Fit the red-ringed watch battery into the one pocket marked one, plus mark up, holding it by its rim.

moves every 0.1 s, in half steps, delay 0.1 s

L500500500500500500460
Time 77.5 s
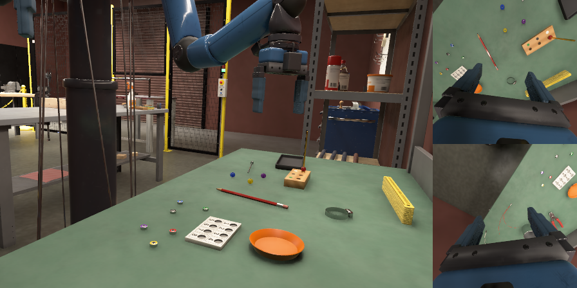C510 R430487335500600500593500537094e388453398 L531509419500600500593500537094e475475471

L489508489500498500460
L474520471500496500460
L458532453500494500500
L444540439500494500460
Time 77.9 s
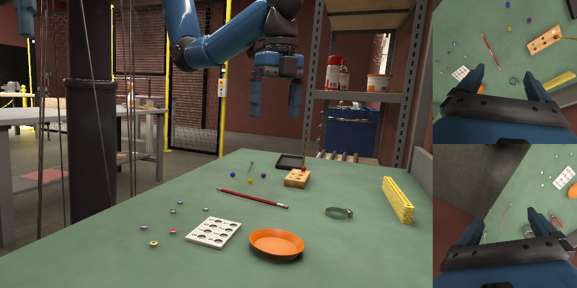C510 R430487335500600500593500537094e388453398 L525514413500600500592500540071e473475470

L439544431500494500460
L439546431498494500466
L439546431498494500500
L439546431498492500500
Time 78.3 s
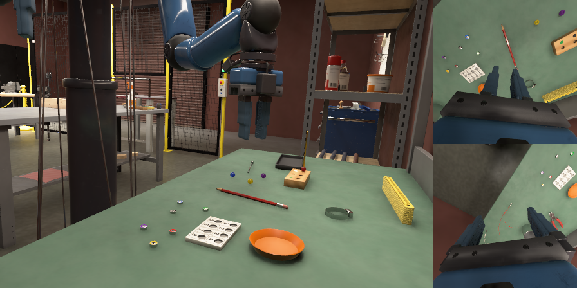C510 R430487335500600500593500537094e388453398 L514523399500600501590500543023e471474466

L439546431498492500500
L437546432498494500500
L436546430498494500500
L439546431500494500500
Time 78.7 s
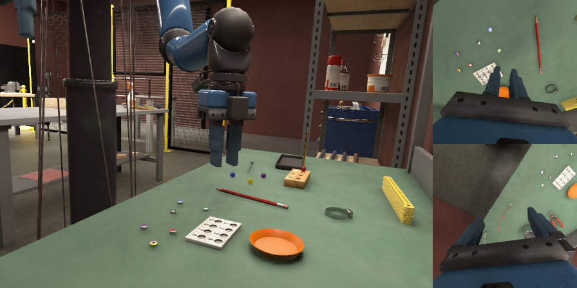C510 R430487335500600500593500537094e388453398 L500534384500600500588500548023e468472458

L439546431500494500500
L438544429498494500500
L448538438
L460530455498498500500
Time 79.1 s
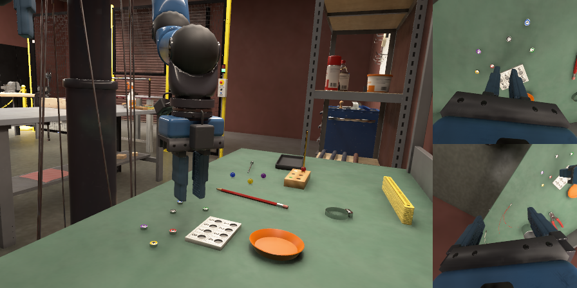C510 R430487335500600500593500537094e388453398 L485545367500600501585499552023e466463440

L476516473
L491504489
hold
hold
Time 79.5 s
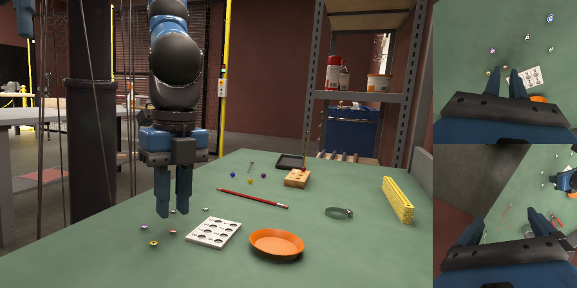C510 R430487335500600500593500537094e388453398 L482547363500600500585500553023e465459435

hold
hold
L500502500
R500510500e500512500 L500510500e502510498
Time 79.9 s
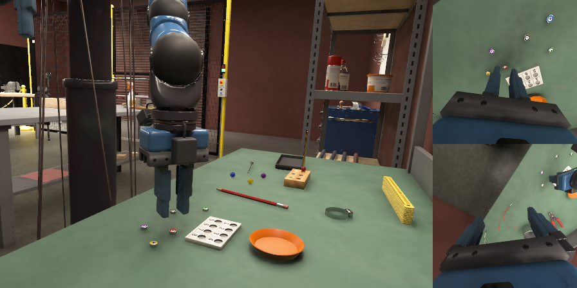C510 R430487335500600500593500537094e388453398 L482548363500600500585500553023e466459436

R500524502e500526500 L500524500e500526500
R500532502e500534500 L500530500e500534500
R500524500e500528500 L500524500e500528500
R500510500 L500512500e500514500
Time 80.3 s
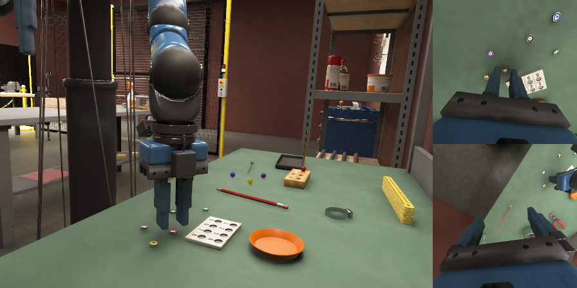C510 R430492335500600500593500537094e388458398 L482553363500600500585500553023e466464436

L500502500
hold
hold
hold
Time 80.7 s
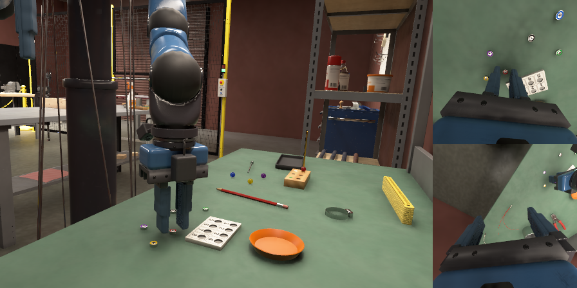C510 R430493335500600500593500537094e388459398 L482554363500600500585500553023e466465435

L500504502
L502508502
L502506500
L500502498
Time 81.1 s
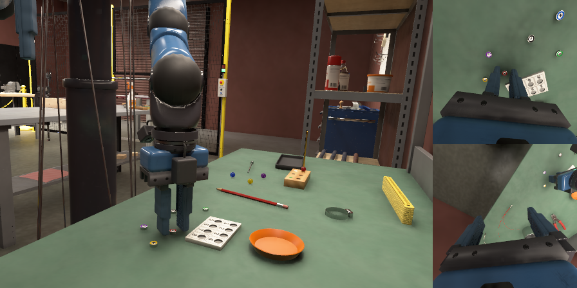C510 R430493335500600500593500537094e388459398 L482555363500600500585500553023e466465435

hold
hold
L500500502500500500485
hold
L500500500
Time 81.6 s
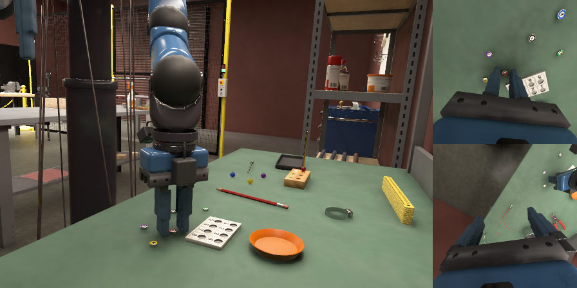C510 R430493335500600500593500537094e388459398 L482555363500600500585500553023e466465435

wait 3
L500498500500500500497
L500498500500500500497
L500500500500500500497
L500500500500500500497
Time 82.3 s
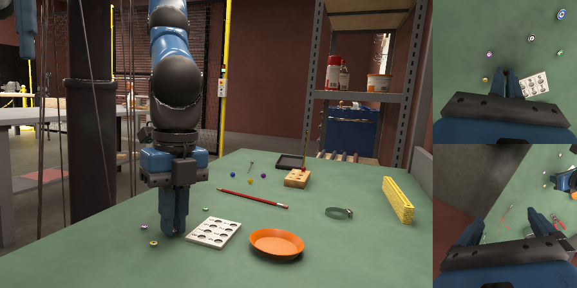C510 R430493335500600500593500537094e388459398 L482555363500600500585500553010e466464435

L500498500500500500497
L502496502500500500497
L513484506500500500497
L532472510500500500497
L561474518500500500497
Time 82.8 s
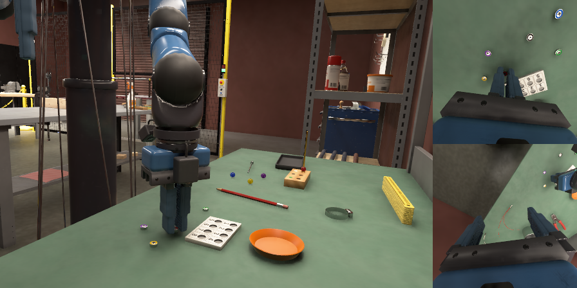C510 R430493335500600500593500537094e388459398 L484553363500600500585500553010e466465436

L586482525500500500497
L584496525500500500497
L569504519
L546508512500500500497
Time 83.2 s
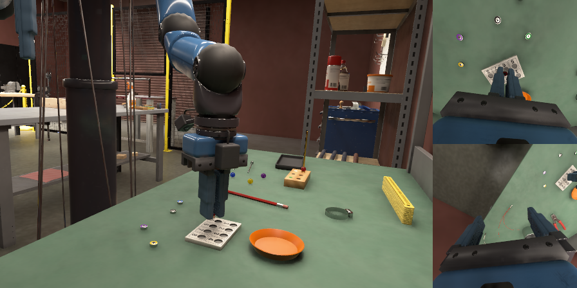C510 R430493335500600500593500537094e388459398 L499550368500600500585500553010e473467440

L525510507500500500497
L512508502500500498497
L504504501500500498497
L498502500500500500497
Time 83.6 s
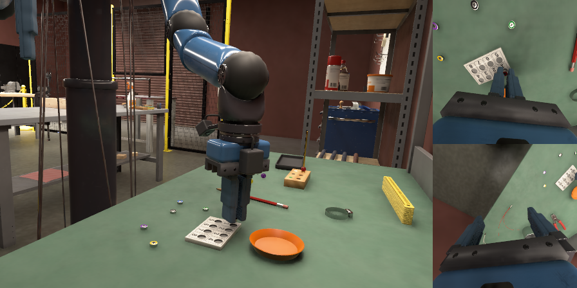C510 R430493335500600500593500537094e388459398 L507552370500600500585500553010e476465439

L498502500500500500497
L500502500500500500497
hold
hold
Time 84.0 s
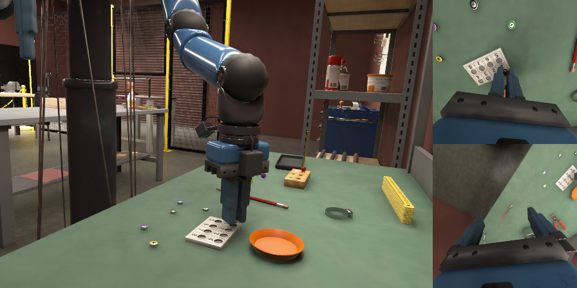C510 R430493335500600500593500537094e388459398 L507553370500600500585500553010e477465438

hold
L500502502
L500504502
L500504500
L500504500
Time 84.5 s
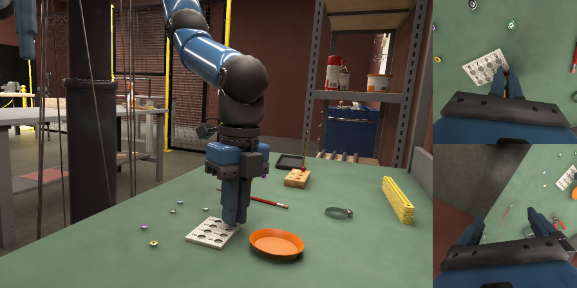C510 R430493335500600500593500537094e388459398 L507553370500600500585500553010e477465438

L500504500
L500504500
hold
hold
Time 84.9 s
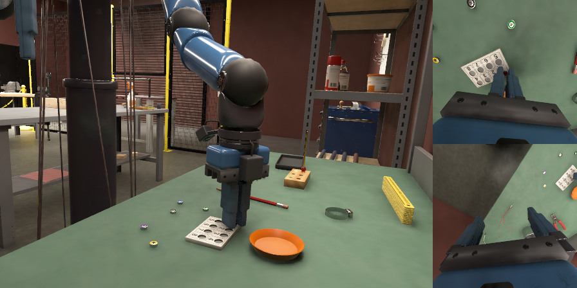C510 R430493335500600500593500537094e388459398 L507554370500600500585500553010e477464437

L500498500500500500510
L500498500500500500506
hold
hold
hold
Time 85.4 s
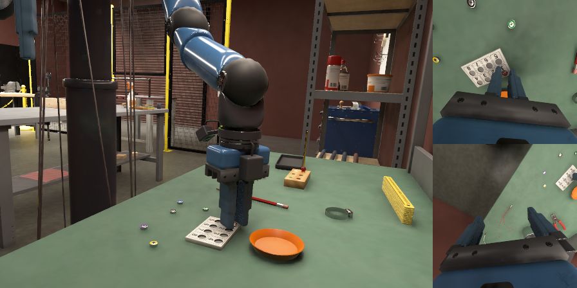C510 R430493335500600500593500537094e388459398 L507554370500600500585500553020e477464437

hold
hold
L500488500
L500472502500500500521
L499446504
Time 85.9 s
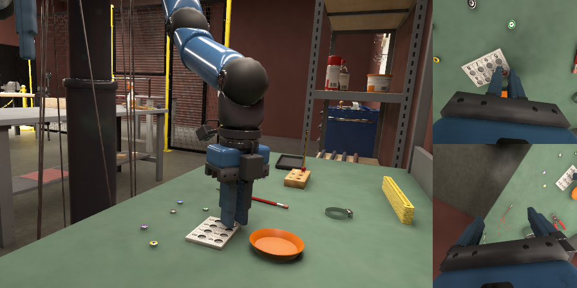C510 R430493335500600500593500537094e388459398 L507553370500600500585500553016e477464438

L495424509
L494418513
L494428517
L495458511
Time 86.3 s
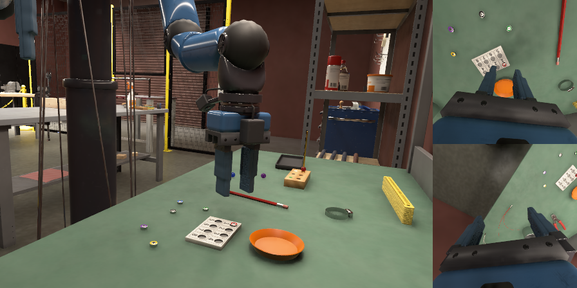C510 R430493335500600500593500537094e388459398 L506538372500600499585500553037e474470445

hold
L500500500
hold
hold
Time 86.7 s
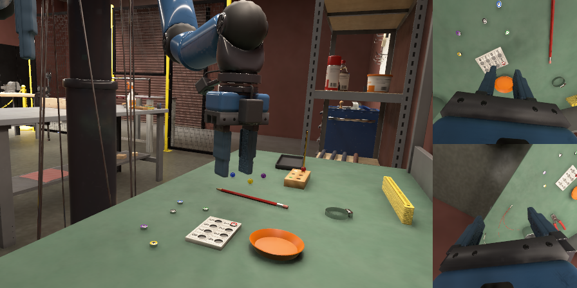C510 R430493335500600500593500537094e388459398 L506533373500600500585500553037e473471446

hold
hold
hold
hold
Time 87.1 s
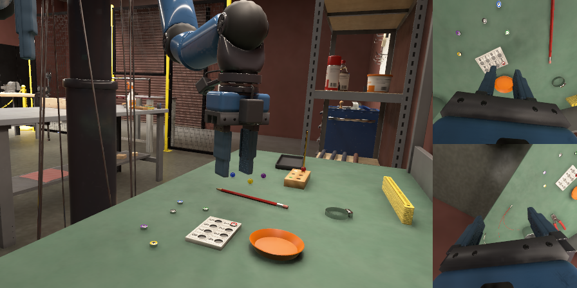C510 R430493335500600500593500537094e388459398 L506533373500600500585500553037e473471446

hold
hold
hold
hold
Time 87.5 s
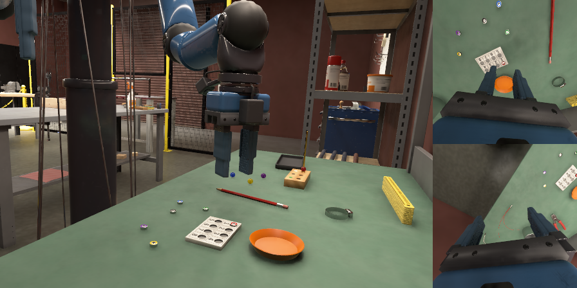C510 R430493335500600500593500537094e388459398 L506533373500600500585500553037e473471446

hold
hold
hold
hold
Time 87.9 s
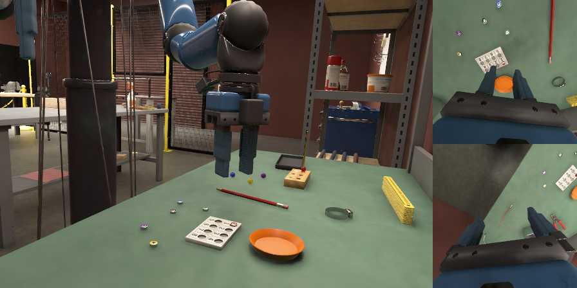C510 R430493335500600500593500537094e388459398 L506533373500600500585500553037e473471446

done
